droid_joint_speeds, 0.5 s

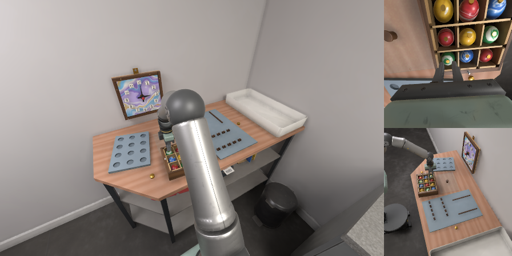R joints 6 38 0 91 3 53 88, 600 -55 89, -2 4 -100, -99 11 2, 19. Torso joints 530. Camera 8 110 704, 69 -37 -62, -47 -88 0

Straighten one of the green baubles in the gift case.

[0.04, 0.07, 0.03, 0.00, 0.05, -0.04, -0.06, 0.83, 0.000]
